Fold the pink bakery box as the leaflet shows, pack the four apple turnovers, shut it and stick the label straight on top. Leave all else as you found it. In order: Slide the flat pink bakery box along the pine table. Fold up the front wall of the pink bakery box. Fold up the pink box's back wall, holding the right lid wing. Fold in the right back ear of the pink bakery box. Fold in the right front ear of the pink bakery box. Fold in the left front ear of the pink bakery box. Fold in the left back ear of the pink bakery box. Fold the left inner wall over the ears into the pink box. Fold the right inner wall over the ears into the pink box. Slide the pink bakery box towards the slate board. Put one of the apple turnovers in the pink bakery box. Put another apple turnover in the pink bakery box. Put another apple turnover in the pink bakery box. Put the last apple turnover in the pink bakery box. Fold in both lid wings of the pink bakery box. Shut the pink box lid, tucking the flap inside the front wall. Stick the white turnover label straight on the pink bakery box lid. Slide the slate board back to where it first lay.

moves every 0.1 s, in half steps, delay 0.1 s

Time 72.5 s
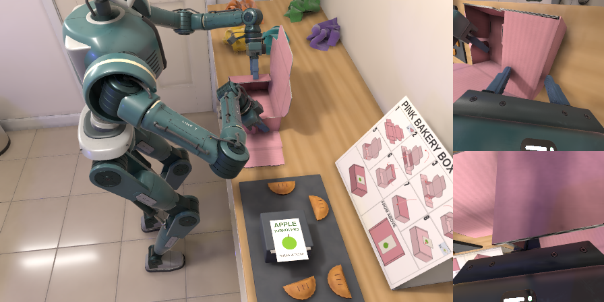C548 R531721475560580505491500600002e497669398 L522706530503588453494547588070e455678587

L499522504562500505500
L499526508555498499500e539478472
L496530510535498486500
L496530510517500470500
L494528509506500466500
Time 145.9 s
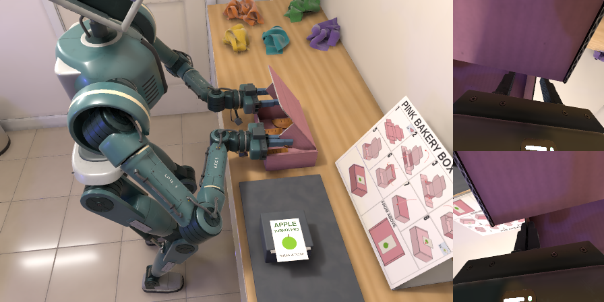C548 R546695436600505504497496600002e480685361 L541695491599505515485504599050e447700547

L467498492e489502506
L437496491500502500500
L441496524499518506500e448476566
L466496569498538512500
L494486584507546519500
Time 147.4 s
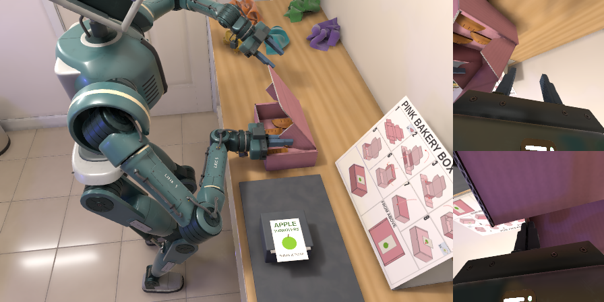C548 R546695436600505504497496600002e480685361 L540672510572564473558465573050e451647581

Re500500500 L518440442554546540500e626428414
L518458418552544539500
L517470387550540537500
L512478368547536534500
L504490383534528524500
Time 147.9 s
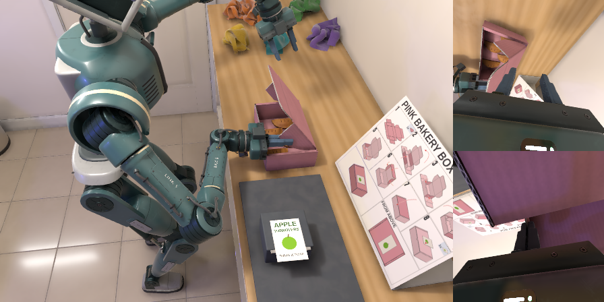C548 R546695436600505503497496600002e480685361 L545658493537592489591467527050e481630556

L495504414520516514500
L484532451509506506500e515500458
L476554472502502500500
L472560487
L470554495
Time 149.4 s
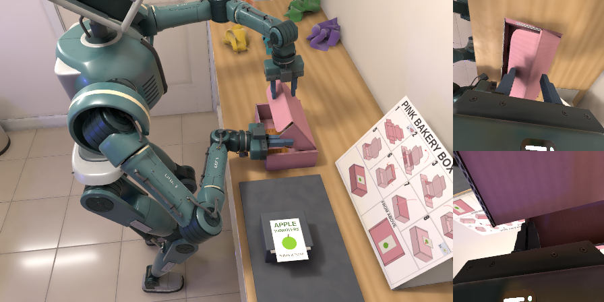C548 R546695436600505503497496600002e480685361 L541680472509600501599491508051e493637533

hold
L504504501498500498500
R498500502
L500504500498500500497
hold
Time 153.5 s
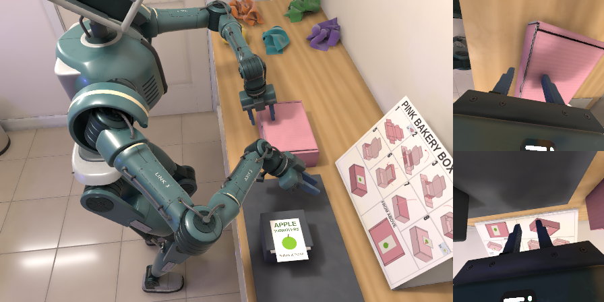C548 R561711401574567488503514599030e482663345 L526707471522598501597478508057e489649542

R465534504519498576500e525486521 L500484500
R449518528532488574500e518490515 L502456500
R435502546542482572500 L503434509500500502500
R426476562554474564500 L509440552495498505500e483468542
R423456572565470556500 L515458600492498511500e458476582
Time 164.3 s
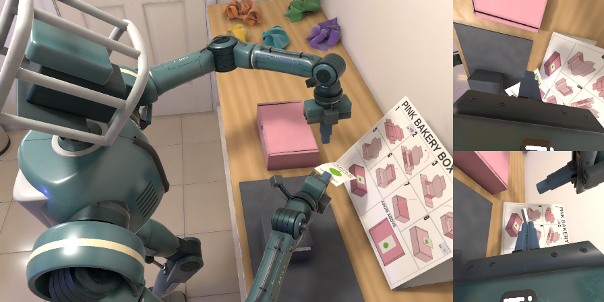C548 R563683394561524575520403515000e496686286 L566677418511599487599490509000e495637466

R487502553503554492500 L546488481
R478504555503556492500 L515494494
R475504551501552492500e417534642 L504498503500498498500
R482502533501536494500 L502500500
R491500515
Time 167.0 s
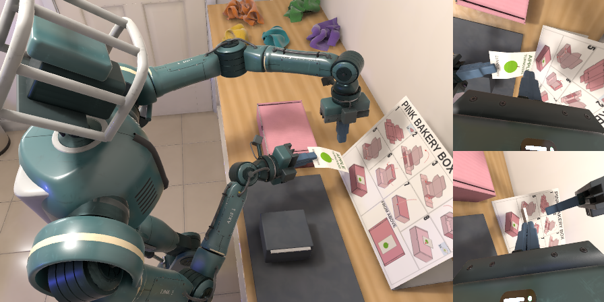C548 R557685412590518539518402502000e475704329 L573674418512598487599490510000e500634457

B494526500
B493529500
B492532499
B492535499
B492537500
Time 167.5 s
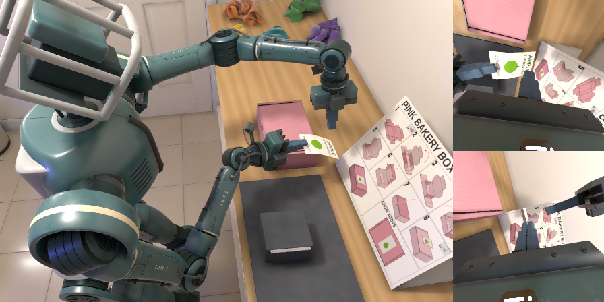C548 R552685425590517539518402502000e470704343 L569674431512598487599490510000e496634470

B491538500
B491539500
B491539499
B491539499
R500500500 B490538500
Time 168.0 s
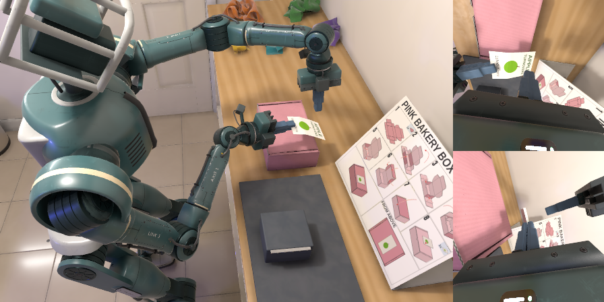C548 R546685445591517539518402502000e464704362 L563674451512598487599490510000e489634490

B491537500
B492535500
B492533500
B493530500
B494527499
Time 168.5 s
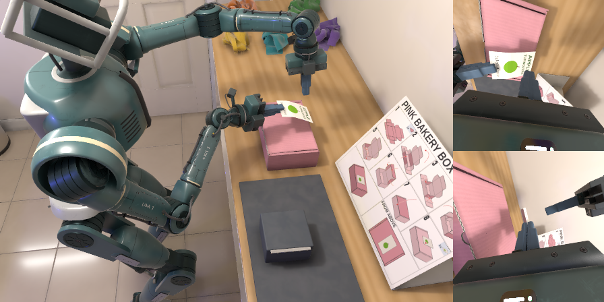C548 R540685463591518539518402502000e457704381 L557674469511598487599490510000e483634508

B495523499
B495519500
B496515500
B497510500
B499505500
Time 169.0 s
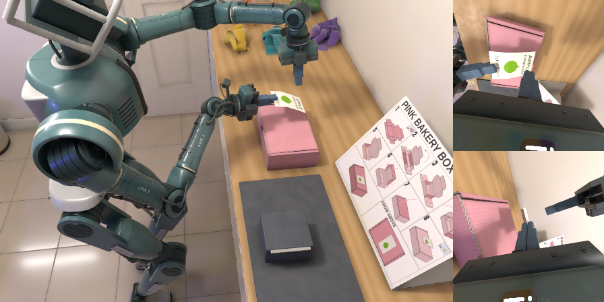C548 R536685474591517538518402502000e454704392 L553674480512598487599490510000e480634520

hold
hold
hold
hold
R505504460500504500500 L505522472
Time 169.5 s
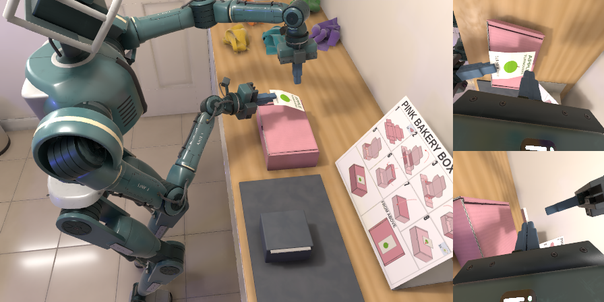C548 R536685475591517538518402502000e453704393 L552674481512598487599490510000e479634521

R511510423500508498500 L511542447
R513520415500508498500e488516441 L513552435
R509526437498506498500e488512451 L512550441
R506534465498504500500e487510471 L511548449
R502542486e482508487 L508546453
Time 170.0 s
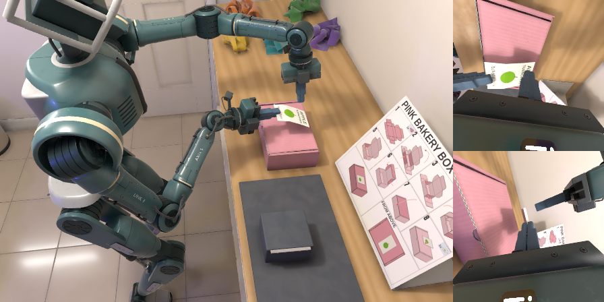C548 R538689460593517534517401502000e451708383 L555685468511599487599490509000e482638512

R501542496500502500500e485508495 L507544461
R498540500e484508497 L505544470
R496532501e486506498 L506542479500502500500
R494524501 L505540485
R494514499 L501540492
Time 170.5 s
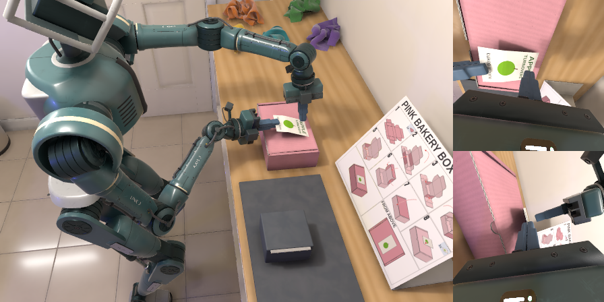C548 R537699459593517533517401502000e447710381 L557696460511599487599490509000e484644504

L500538498
L500536500
L500532500
L500520500
hold
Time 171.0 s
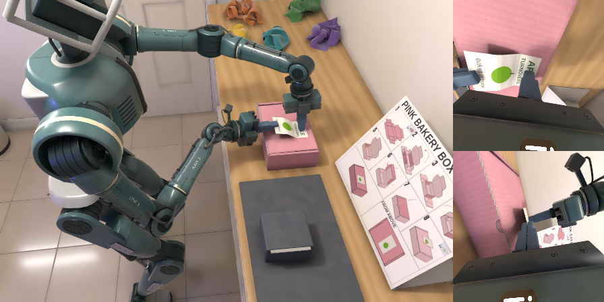C548 R537700458593517533517402502000e445710380 L557705459511598487599490509000e484648502

hold
R498498502502500500510
R494496499 L502506500
R481496495
R466494488
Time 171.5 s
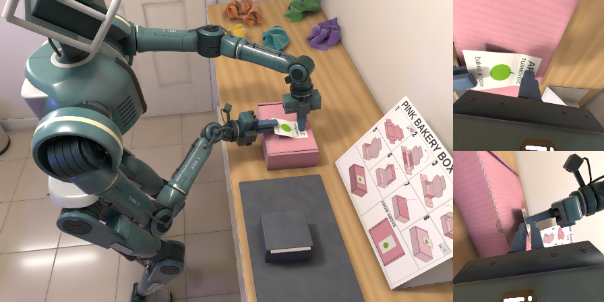C548 R536700458593517533518402501010e445710380 L557705459511599487599490509000e484648501

R449488479 L502502502
R447484469e468510464 L499498506
R465484441e478506439 L482492501
R490480417e491498423 L462482496
R504474407e500490419 L450488495
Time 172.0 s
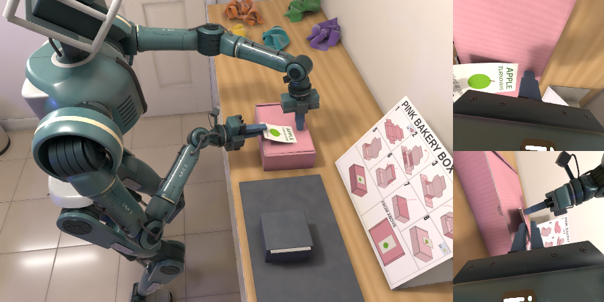C548 R526697449593517533517402501010e439712373 L554704459511598487599490509000e484648504

R507468414e505484422 L452500498
R510462419e509480426 L468516499
R511460423e512478431 L488520500
R514460431e512476439 L496514499
R511464445e512478451 L500504500500500500500
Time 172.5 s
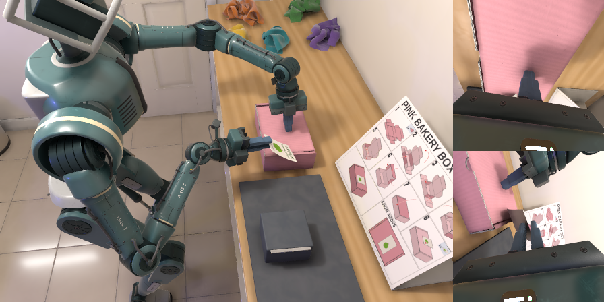C548 R528687427593517533517402501010e440708352 L546705459511598487599490509000e481650513

R507476471
L496498499
R502500500500500500497 L484488497
L468480497e494486525
L458484497
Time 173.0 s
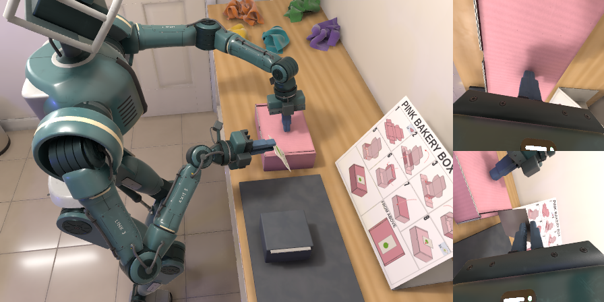C548 R530683422593517533518402501004e442705346 L544704458511598487599490509000e481650515

R500500500500500500505 L454498496
L468516499
L486520500
L496514499
hold
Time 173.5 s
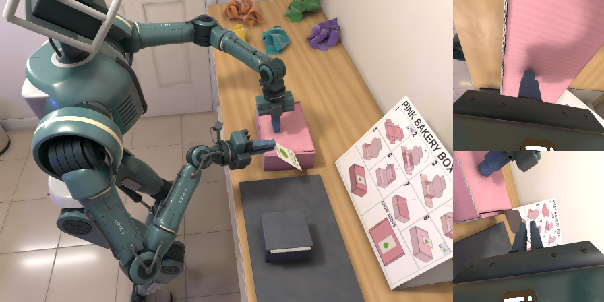C548 R530683422593517533518402501008e442705346 L536705458512598487599490509000e478650521

hold
L502496500
L504476501
L504456499
L502464498
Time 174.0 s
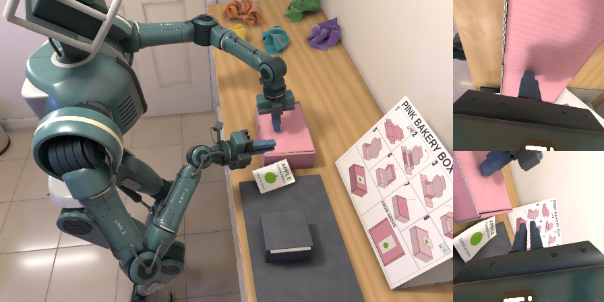C548 R530683422593517533518402501008e442705346 L536703458512598487599490509000e478649521

hold
hold
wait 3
R500500498
hold
hold
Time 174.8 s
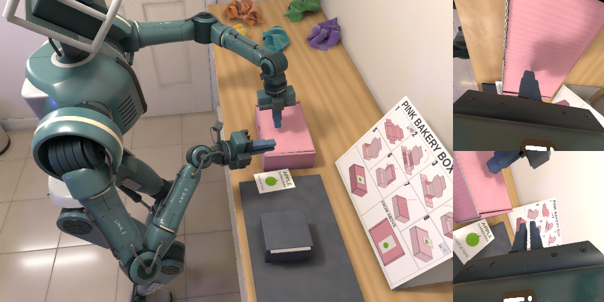C548 R530683422593517533518402501008e442705346 L536699458511598487599490509000e479647520

hold
R500488490500500500540 L515466517500500500540
R502478478500500500540 L531432532500500500540
R503470472500500500540 L540414539500500500540
R503472470500500500540 L536420537500500500540e505452497
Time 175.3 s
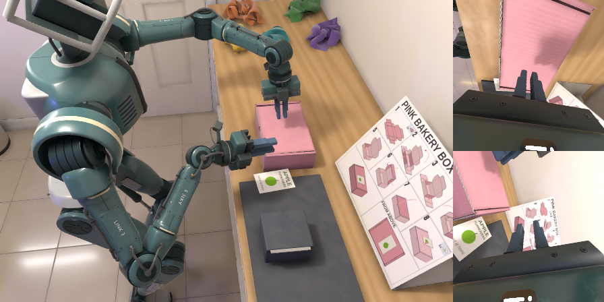C548 R530680419593517533518402501025e443704344 L540691462511598487599490509014e479644521

R503472472500500500540 L536418539500500500540
R502474474 L534420538500500500540
R502480478e506480477 L527438529500500500534
R501486484 L519460519
R501492492 L509484508
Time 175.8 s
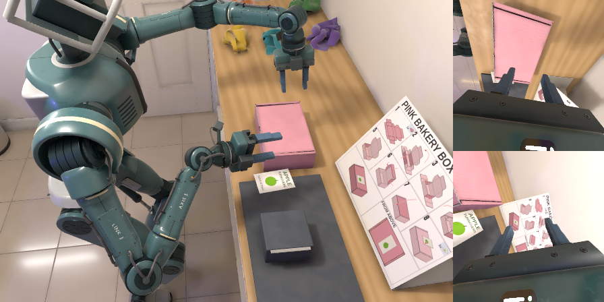C548 R530674412593517533518402501069e445699337 L549672471511598487599490509059e480633518

hold
hold
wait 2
B498499495
B493496482
B485491464
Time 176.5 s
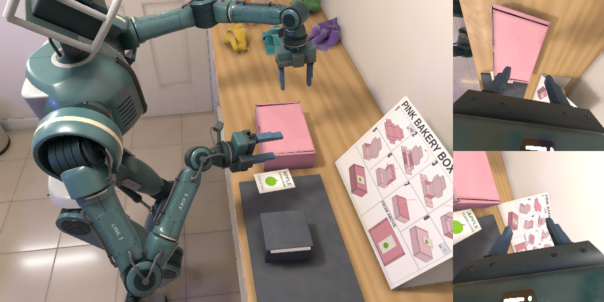C548 R530673411593517533518402501070e445698336 L549671471511598487599490508070e481632517

B478488447
B475486439
B475487438
B478488446
B484492460
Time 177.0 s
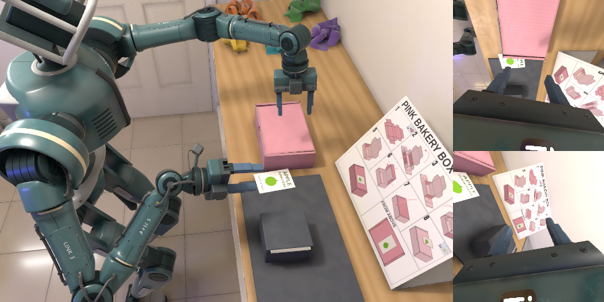C548 R514673382597517515517402498070e416698323 L543670437509599485599490490070e484632495

B492495479
hold
hold
hold
hold
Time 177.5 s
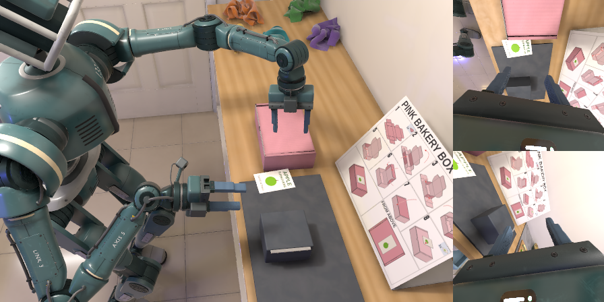C548 R506673371598517508517402497070e404698320 L540671424508599485598490483070e485632486

hold
hold
R488544524492484511464 L523546498507486495460
R475588549484466520500 L543590495514472488460
R461614564484456524500e473470455 L554614493518466487460
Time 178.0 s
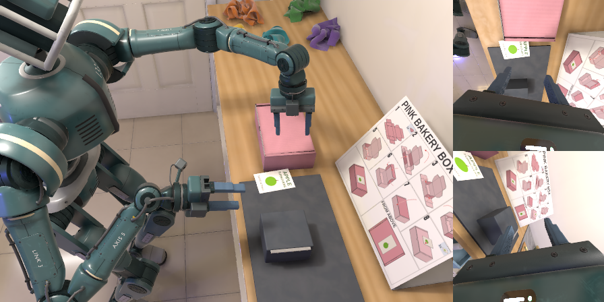C548 R504679374596522514522403502059e403698319 L542676423511599488599488489063e485633485

R447614570486452522500e476466453 L554606493517468487460
R431610571491448517500e473466459 L537576496512478490460
R424600566498450512500e474470465 L519540497507488493460
R434574552503462507500e478478476 L508514499
R454546533504476503500
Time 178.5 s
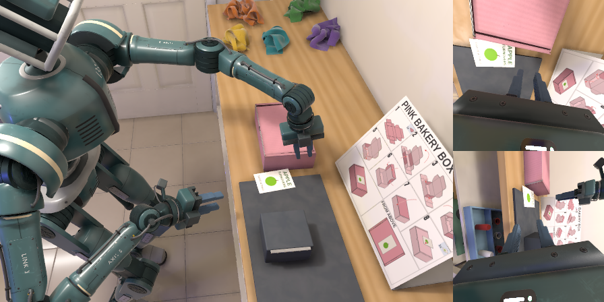C548 R489707391578538550531407521034e396691309 L552695422520598502598480507018e485641472

R477522516502488500500
hold
hold
hold
hold
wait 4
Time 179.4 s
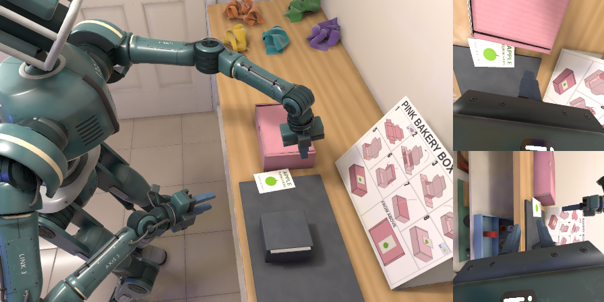C548 R485711394574537556530407523034e394689307 L552696422520598502598480507000e485642471

hold
L495524515511498506500
L491550531522496514500
R502500500 L491566527520496512500
L493566515511498506500
L497570508506498503500
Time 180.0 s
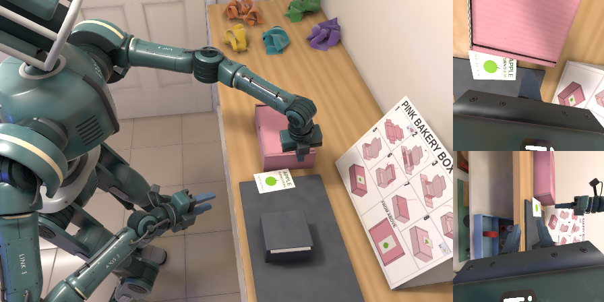C548 R485711394574537556530407523034e394689307 L551706426513598513599485507000e484645465

L498572502
L498562500
L496548499
L494528499
L490514498
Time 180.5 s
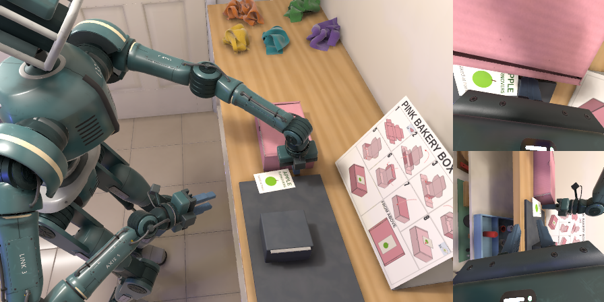C548 R485711394574537556530407523034e394689307 L550721427512598515599487508000e481653459

L484504499
L476502498e509496540
L474500498
L468500497
L472500497
